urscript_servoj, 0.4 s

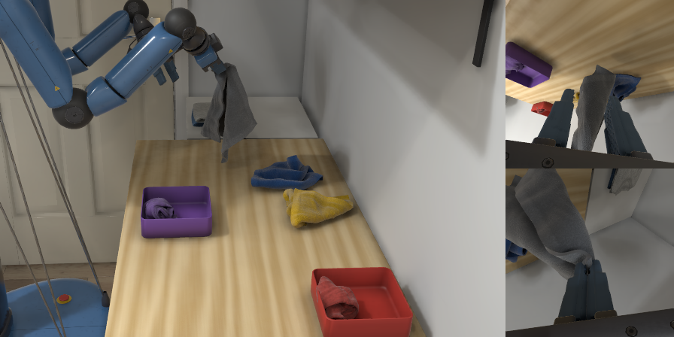R joints -10 18 115 32 -92 15, 579 -5 1112, 45 62 -64, -30 79 54, 4. L joints 14 -5 132 37 -104 -48, 445 171 1026, 40 -50 -77, 78 63 -1, 37. Torso joints 737. Base. Camera 453 -1630 1590, 13 89 -43, 99 -12 3
servoj([-0.1808, 0.3123, 2.0087, 0.5524, -1.6004, 0.2590]) # right
rq_move(243) # right
servoj([0.2392, -0.0819, 2.2973, 0.6445, -1.8169, -0.8333]) # left
rq_move(154) # left
set_torso([0.737])
set_base([0.000, 0.000, 0.0000])

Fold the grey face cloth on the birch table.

servoj([-0.1802, 0.3117, 2.0092, 0.5545, -1.5997, 0.2585]) # right
set_base([0.000, 0.000, 0.0001])
